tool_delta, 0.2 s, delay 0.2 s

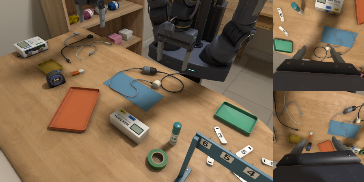R -176 309 763, 0 100 0, 90 0 -45, 93. L 129 354 545, -3 100 -1, -82 -2 58, 85. Camera 558, 2 67 74, 100 -2 0

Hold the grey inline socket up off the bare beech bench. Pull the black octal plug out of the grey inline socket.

R517538523500499466470 L469513518494509520475
